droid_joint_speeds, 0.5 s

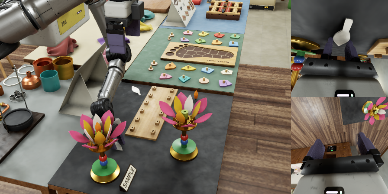R joints 111 64 -86 101 104 -110 40, 469 -389 650, 0 0 -100, 0 100 0, 94. L joints 19 5 -91 81 -7 -62 66, 272 -113 21, 42 -24 -87, 49 87 0, 36. Torso joints 554. Base. Camera 761 -1086 975, -28 78 -55, 95 31 -5

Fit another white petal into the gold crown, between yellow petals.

[0.00, 0.00, 0.00, 0.00, 0.00, 0.00, 0.00, 0.00, 0.05, 0.17, 0.16, 0.39, 0.06, -0.38, 0.12, 0.68, -0.001, 0.000, 0.000, 0.000]
